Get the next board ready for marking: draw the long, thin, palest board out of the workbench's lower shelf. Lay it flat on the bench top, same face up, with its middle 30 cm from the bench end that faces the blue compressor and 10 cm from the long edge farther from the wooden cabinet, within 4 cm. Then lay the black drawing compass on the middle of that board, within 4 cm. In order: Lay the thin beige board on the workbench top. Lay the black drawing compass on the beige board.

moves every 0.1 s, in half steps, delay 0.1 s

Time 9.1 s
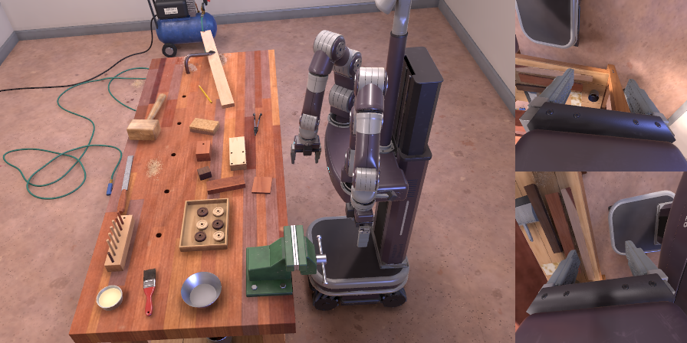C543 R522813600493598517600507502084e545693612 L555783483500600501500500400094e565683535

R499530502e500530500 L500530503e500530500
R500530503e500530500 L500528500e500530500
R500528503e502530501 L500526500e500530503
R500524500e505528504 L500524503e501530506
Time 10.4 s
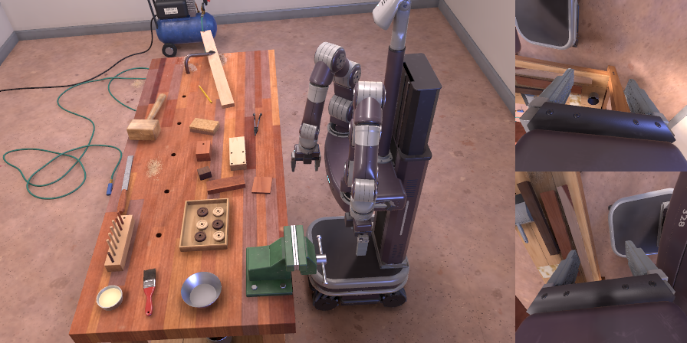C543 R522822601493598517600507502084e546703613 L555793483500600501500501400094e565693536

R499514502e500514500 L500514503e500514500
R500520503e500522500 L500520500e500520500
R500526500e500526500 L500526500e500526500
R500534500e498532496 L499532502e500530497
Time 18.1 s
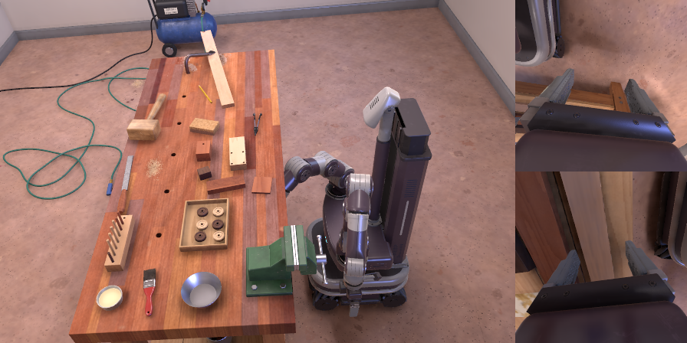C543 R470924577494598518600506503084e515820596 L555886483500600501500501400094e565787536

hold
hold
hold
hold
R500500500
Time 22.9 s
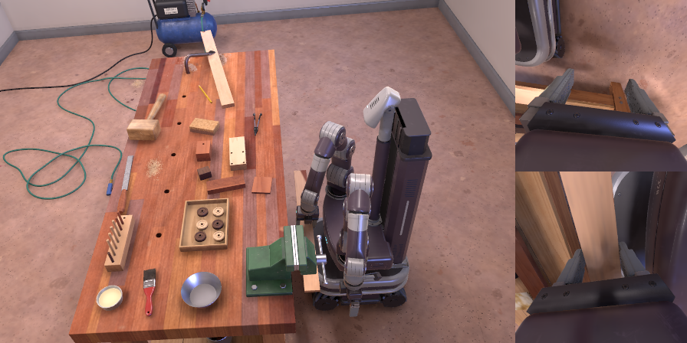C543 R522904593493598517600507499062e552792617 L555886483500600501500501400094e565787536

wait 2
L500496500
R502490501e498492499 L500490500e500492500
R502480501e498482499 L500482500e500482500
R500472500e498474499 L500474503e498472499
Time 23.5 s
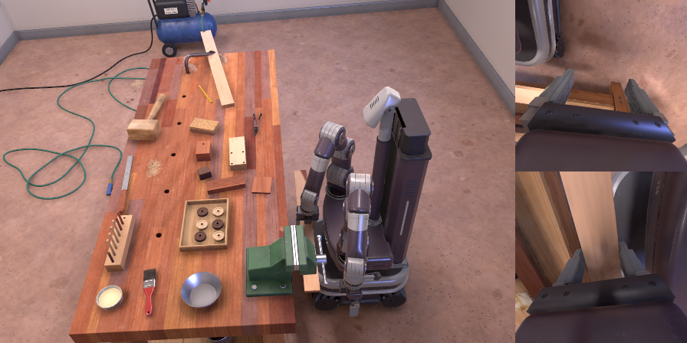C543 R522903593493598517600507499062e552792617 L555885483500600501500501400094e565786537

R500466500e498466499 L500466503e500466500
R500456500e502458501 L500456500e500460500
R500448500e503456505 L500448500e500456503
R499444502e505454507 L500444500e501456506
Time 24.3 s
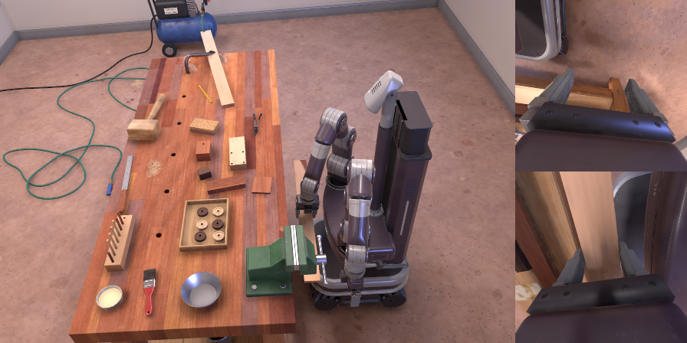C543 R522885593493598517600507499062e553775618 L555867483500600500500500400094e565770538

R500454500e502458501 L500456500e500458500
R500456500e500458500 L502458501e500458497
R499458502e498458499 L499458502e498458499
R499454502e500458500 L499456502e500458500
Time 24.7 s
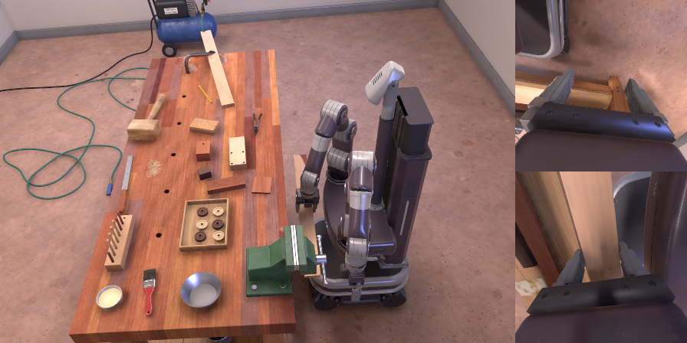C543 R522876593493598517600507499062e553765618 L555858483500600501500501400094e565760538

R502456501e500458500 L500456500e500458500
R502456501e500460500 L502456501e500458500
R500458500e498460499 L502460501e500458497
R500456500e498458499 L499458502e500458497
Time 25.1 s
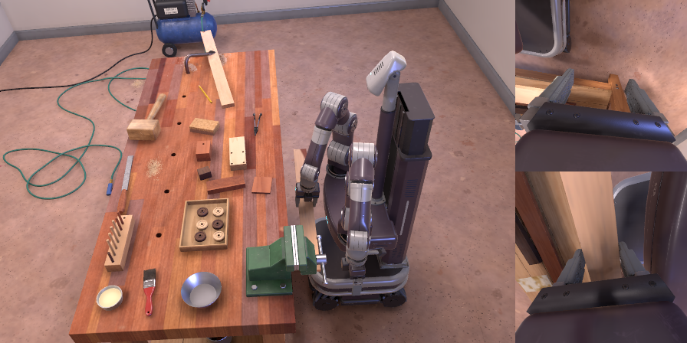C543 R522867593493598517600507499062e553756618 L555849483500600501500501400094e565751538

R500456500e500458500 L499456502e500458500
R500456503e500458500 L500456500e500458500
R500454503e502458501 L502456501e500458500
R500456500e500458500 L502458501e500458500
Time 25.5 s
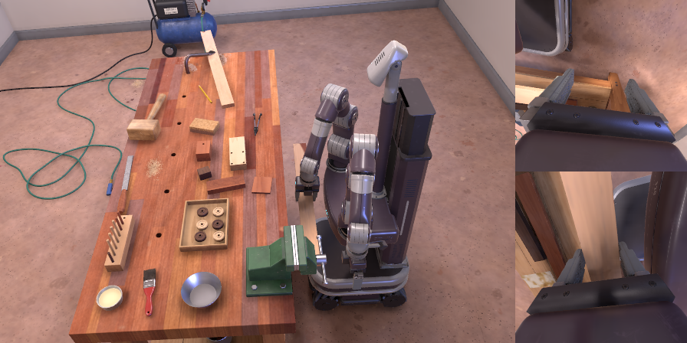C543 R522857593493598517600507499062e553745618 L555839483500600501500501400094e565740538

R500456500e498460499 L499458502e500458500
R500456500e500458500 L499456502e500458500
R499456502e500458500 L500454500e500458500
R500458503e498460499 L502458501e500458497
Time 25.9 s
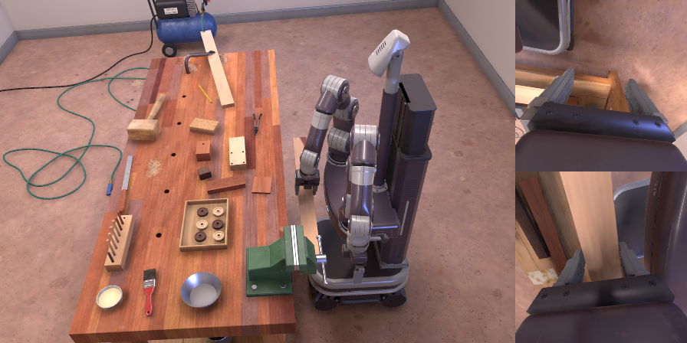C543 R522847593493598517600507499062e553735617 L555829483500600500500500400094e565731538

R502462501e498460496 L500464503e498458496
R500466500e494462492 L499468502e499458492
R500476500e495474493 L500478500e499470494
R502486501e498488496 L500486500e498486499
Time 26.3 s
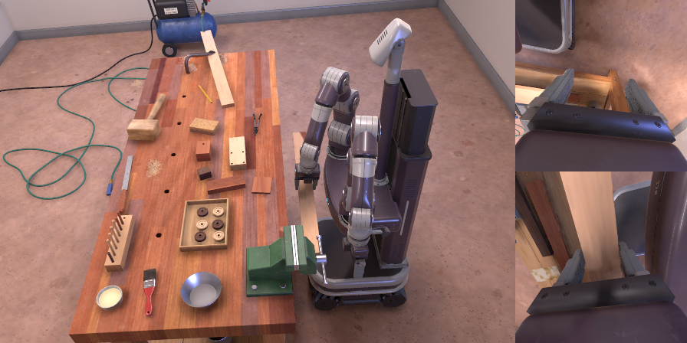C543 R522841593493598517600507499062e552729617 L555823483500600501500501400094e565724537

Re502498501
R499494502
hold
hold
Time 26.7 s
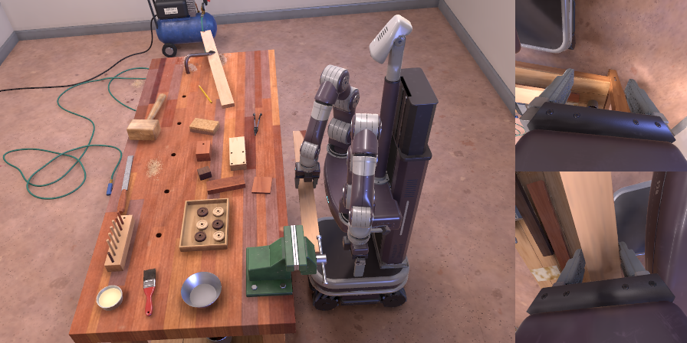C543 R522839593493598517600507499062e552727616 L555821483500600501500501400094e565722536

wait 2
R502490501e500492500 L502490501e500492500
R502480501e500482500 L502480501e500482500
R500470500e500472500 L500472503e500472500
R499464502e500466500 L499466502e498464499
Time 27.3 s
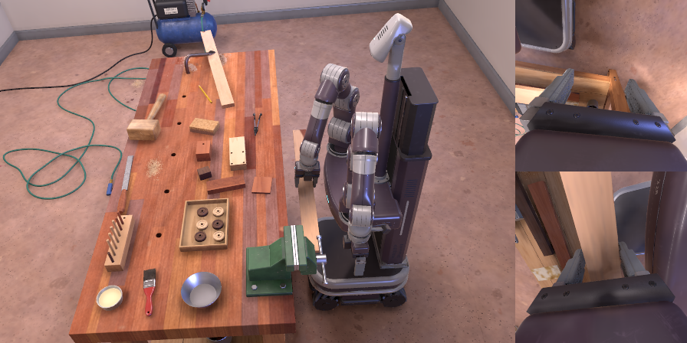C543 R522837593493598517600507499062e552725616 L555819483500600501500501400094e565720537

R500456503e502460501 L500456500e500460500
R502448501e503456505 L502448501e501458506
R500446500e503456505 L500448503e501458506
R500450500e503456503 L499450502e500458503
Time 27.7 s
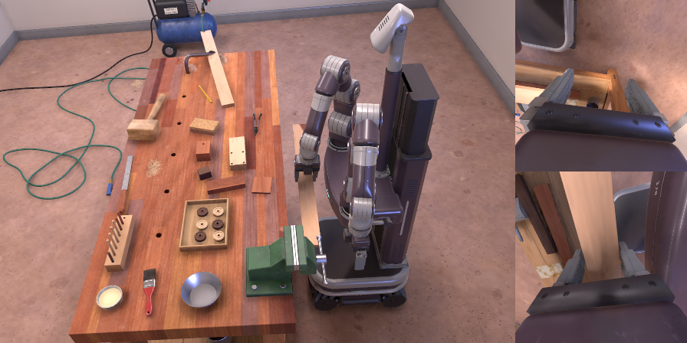C543 R522828593493598517600507499062e552717617 L555810483500600501500501400094e565712537

R499456502e502458501 L499456502e500458500
R499456502e500458500 L502458501e500458500
R502454501e500458500 L502458501e500458500
R502456501e500458500 L500458500e500458497
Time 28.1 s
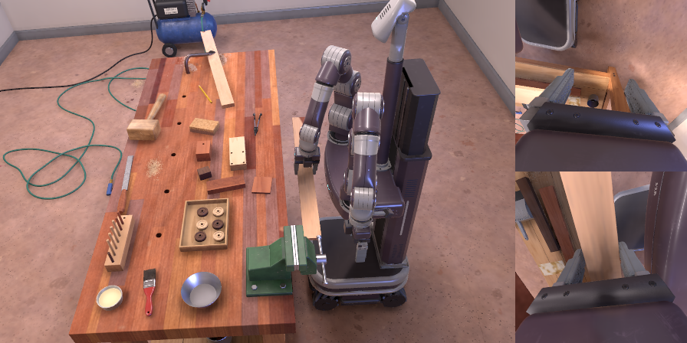C543 R521818593493598517600507499062e553708618 L555800483500600500500500400094e565703538

R499456502e500458500 L499458502e500458500
R499458502e498460499 L500460503e500460500
R500456500e500458500 L500456503e500458500
R502458501e500460500 L502458501e498458499
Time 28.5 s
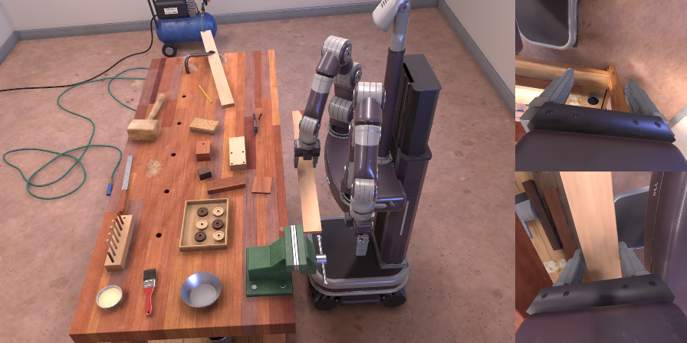C543 R521809593493598517600507499062e553698618 L555791483500600500500500400094e565694538

R502456501e502458501 L500456500e500458500
R500458503e500460500 L499458502e500458500
R499456502e500460500 L499458502e500458500
R500454500e500458500 L502456501e500458500
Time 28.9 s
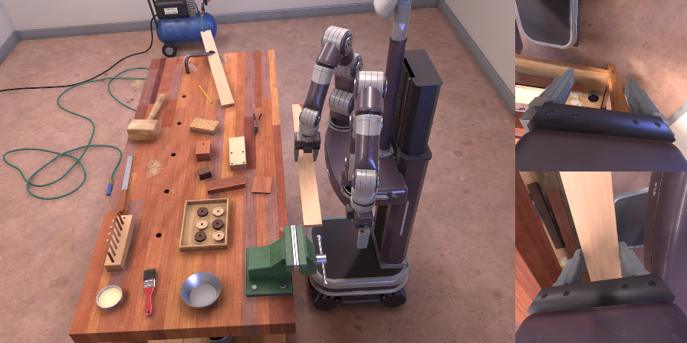C543 R522800593493598517600507499062e553689617 L555782483500600501500501400094e565685537

R502456501e500458500 L502456501e500458500
R500458503e500458500 L499458502e500458500
R499454502e500458500 L499456502e500458500
R500454500e500458500 L502454501e500458500
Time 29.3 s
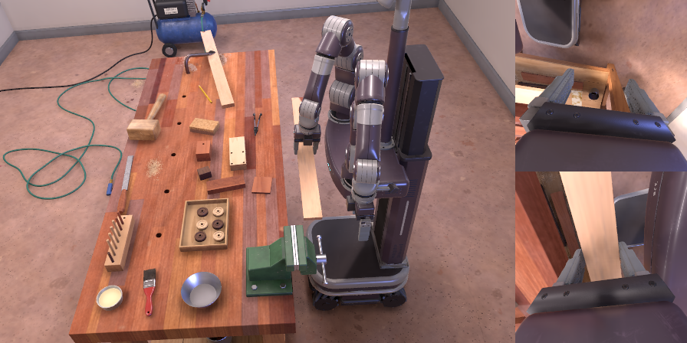C543 R522791593493598517600507499062e553680617 L555773483500600501500501400094e565675537

R500458500e498460499 L502458501e500458500
R500458503e500460500 L500460503e498458499
R500456503e500458500 L499458502e500458500
R500456500e498458499 L499458502e500458500
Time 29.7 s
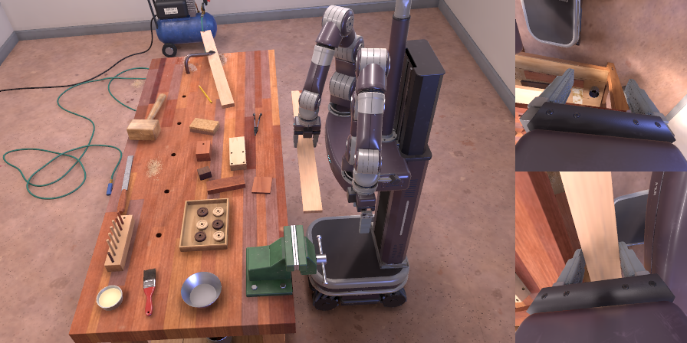C543 R522782593493598517600507499062e553671617 L555764483500600501500501400094e565666537

R500464500e495462493 L500464503e499458494
R500474503e495470493 L502476501e499466492
R500484503e497484495 L500486500e498482496
hold
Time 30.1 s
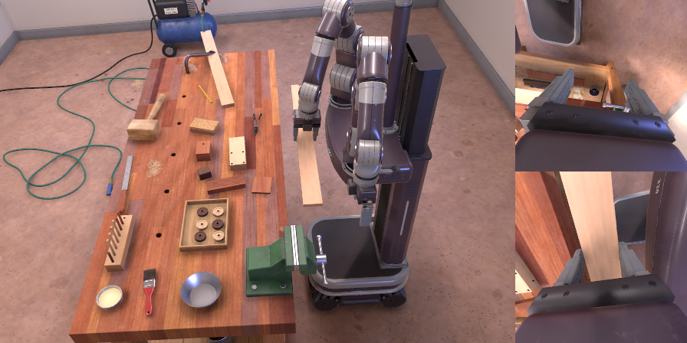C543 R522775593493598517600507499062e552663616 L555757483500600501500501400094e565658536

hold
R488496529500502500500
R476496560
R467498587502504501500 L500496503
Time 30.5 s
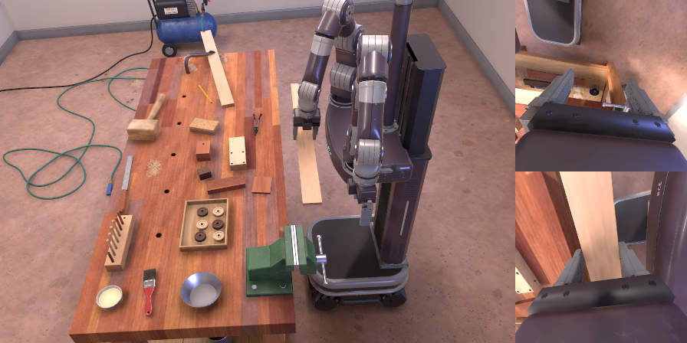C543 R521774595493598517600507499062e552662617 L555757483500600501500501400094e565657536

R461498600503506503500
R458496606504506501500
R459496609504506501500
R459496609504508501500
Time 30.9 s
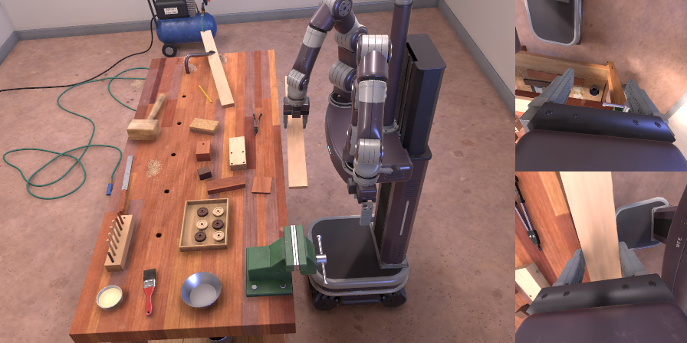C543 R513774615494599516600507496062e551661626 L555756483500600501500501400094e565657536

R457496607
R458496606506506502500
R457496607504508501500
R457496607504508501500
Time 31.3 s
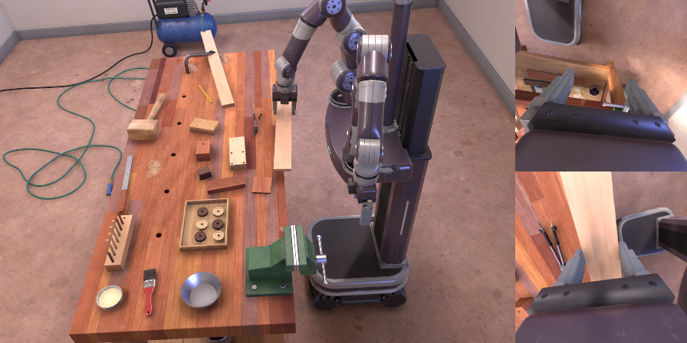C543 R504775638495598517599506492062e547661632 L555756483500600501500501400094e565657536

R458496606504506501500
R458496606504506501500
R458494606503506503500
R457496607503506503500
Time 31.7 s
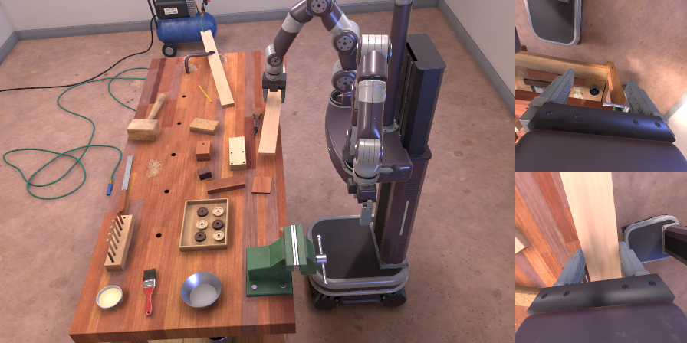C543 R495775660496598517599506488062e539663640 L555756483500600501500501400094e565657536

R457496607504506501500
R458496606504506501500
R458494606504506501500
R457496607
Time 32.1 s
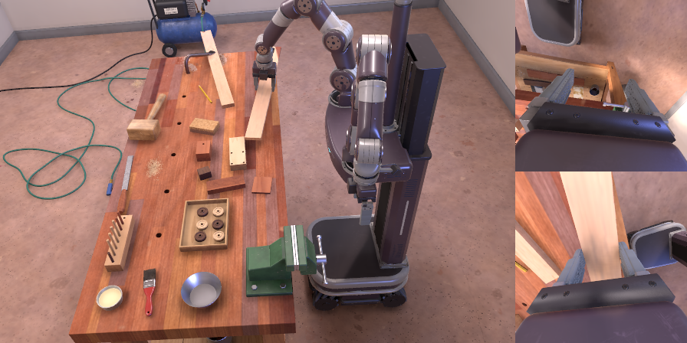C543 R486775683496598517598507484062e531668651 L555756483500600501500501400094e565657536

R460498604503504500500
R463502594502506501500
R468510582503506503500
R478522555
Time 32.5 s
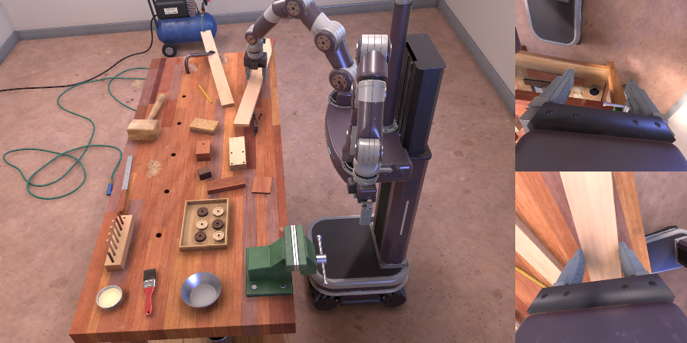C543 R478776705497599517598506480062e524675663 L555756483500600501500501400094e565657536

R489530525
R496520507
hold
hold
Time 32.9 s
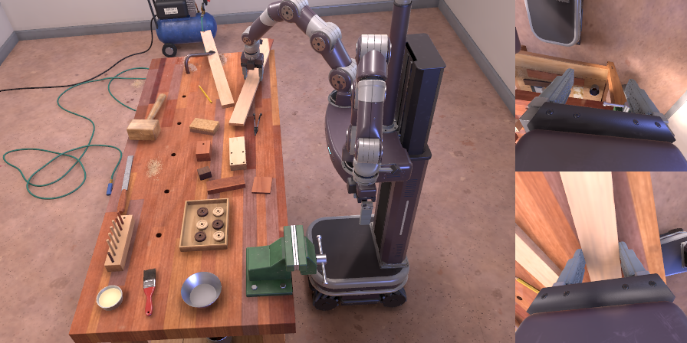C543 R475782713497598518598507479062e520681669 L555756483500600500500500400094e565657536

hold
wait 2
R503496497
hold
hold
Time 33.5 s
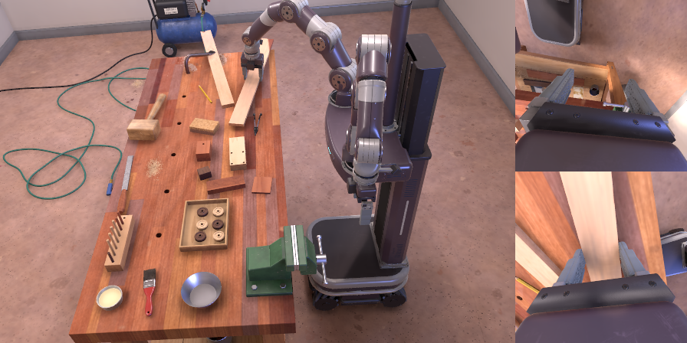C543 R475781713497598518598507479062e520681668 L555756483500600500500500400094e565657536

hold
R501498498
R501502498
R503506500501500498500
R503508500
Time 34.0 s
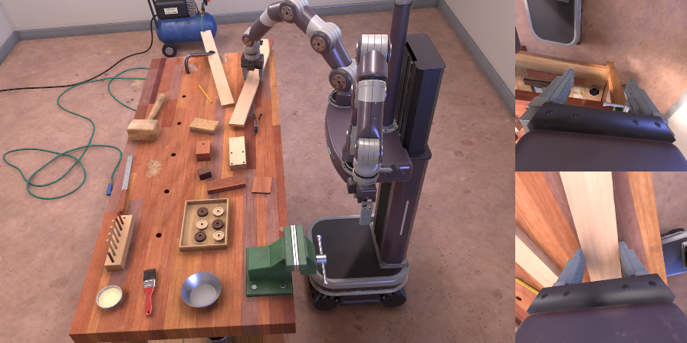C543 R475782713497598518598507479062e520682669 L555756483500600500500500400094e565657536

R501508498
R501506498
R500506500
R500506500
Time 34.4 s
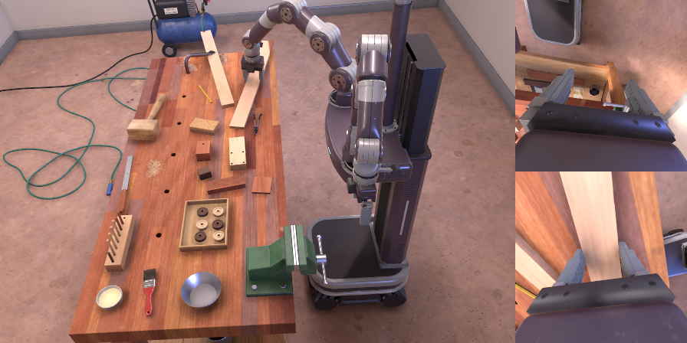C543 R475785713497598519598506479062e519683669 L555756483500600500500500400094e565657536

R501508498
R503508500
R501496498
hold
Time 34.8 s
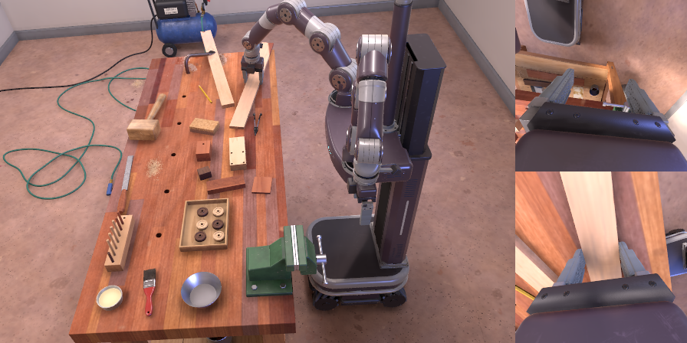C543 R475786713498598518598506479062e518684670 L555756483500600500500500400094e565657536

hold
hold
hold
hold
R503498500500500500510
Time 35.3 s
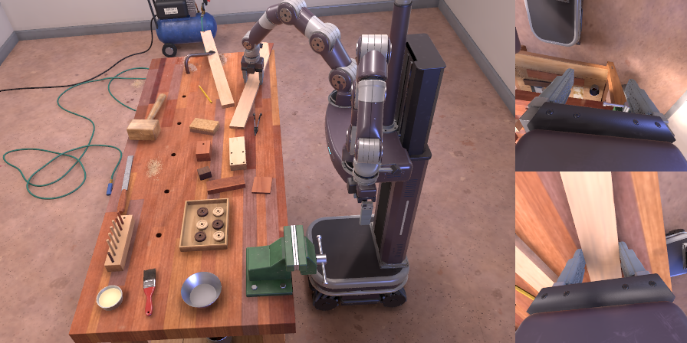C543 R475786713497598519598507479062e518684669 L555756483500600500500500400094e565657536

hold
R501496498
R502476494
R503452484
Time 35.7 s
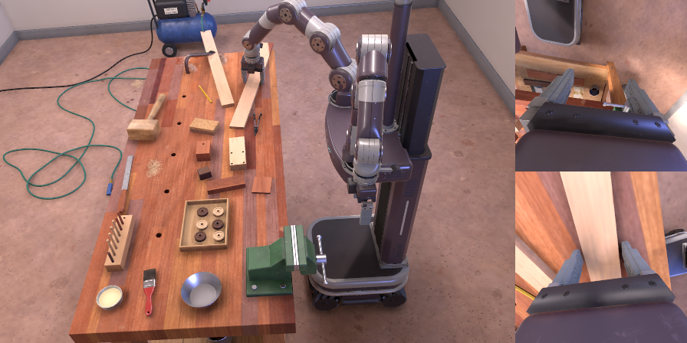C543 R475785713498598518598506479072e518684669 L555756483500600500500500400094e565657536

R503454450497498500500
R504472414493498499500
R503490396491498498500
R503498390491498498500
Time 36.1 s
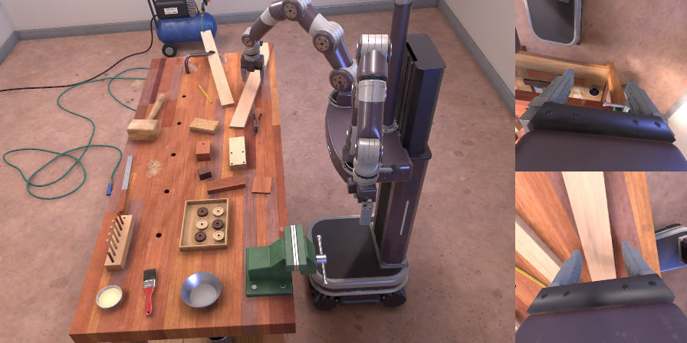C543 R475777700497599516598506480072e522677663 L555756483500600500500500400094e565657536

R504500389491498498500
R504500389491496498500
R504502386491496498500
R504502386490498499500
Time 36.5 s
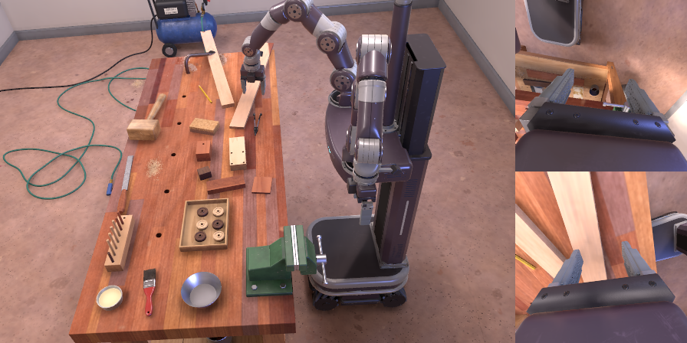C543 R475778676498599511598504482072e523672652 L555756483500600500500500400094e565657536

R504500389488498498500
R504500389490498497500
R504502389490498497500
R505502392490498499500
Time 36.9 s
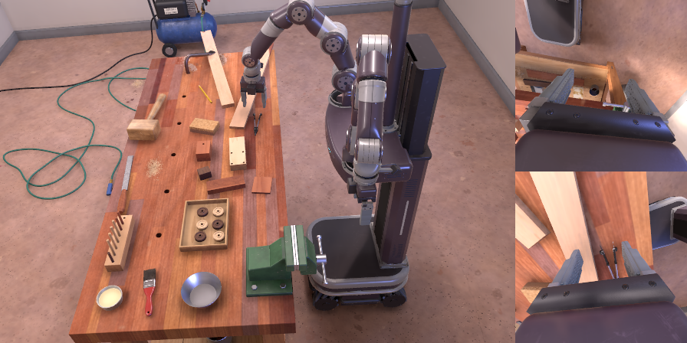C543 R476778652499600506599502483072e524670642 L555756483500600500500500400094e565657536

R505504400490498499500
R503508412493498499500
R502514429494498498500
R501516449
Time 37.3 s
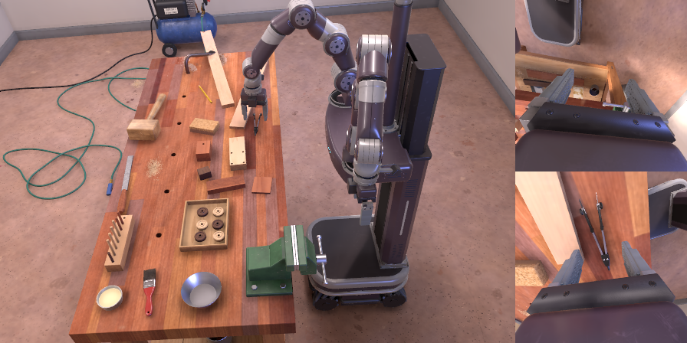C543 R476779632499600502599501484072e524670633 L555756483500600500500500400094e565657536

R502510473
hold
hold
hold
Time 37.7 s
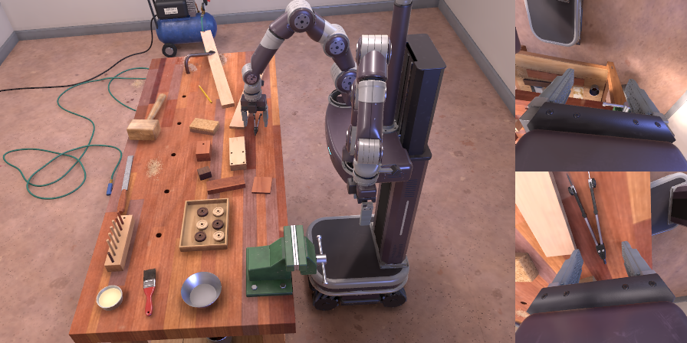C543 R476781627500600500599500485072e522671630 L555756483500600500500500400094e565657536

hold
hold
R502500501
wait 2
R500500500500500500494
R498504499
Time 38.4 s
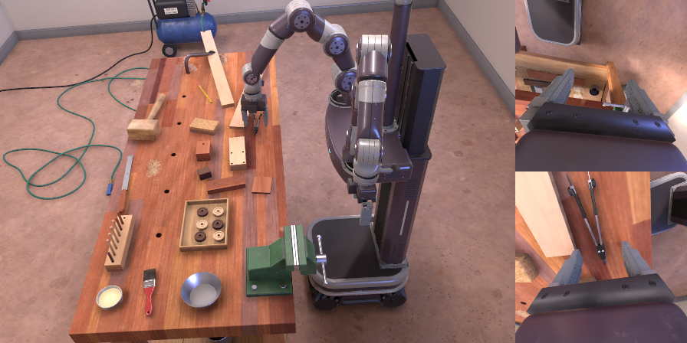C543 R476781627500600500599500485072e522671630 L555756483500600501500501400094e565657536

R496506499500500500494
R496508499
R498510499500500503494
R500510500
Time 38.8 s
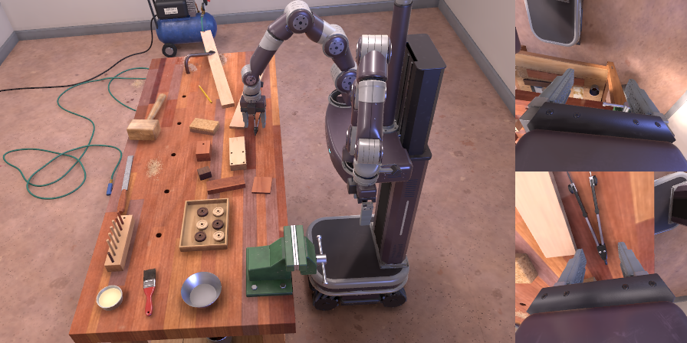C543 R475783626500600500599500485059e521672630 L555756483500600501500501400094e565657536

R500508500500500500494
R500510500
R502510501500500500494
R502510501
